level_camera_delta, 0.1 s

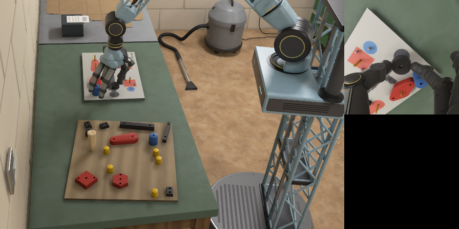R -155 1094 1622, -1 100 1, -65 1 -76, 37, tips 0 -32 176, 30 103 172, 0 29 178, -30 103 172. Base. Camera 2031, 5 61 79, 100 -9 0

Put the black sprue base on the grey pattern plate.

R500513500500500500485t500505499i500500500m500494499r500500500 B500500500
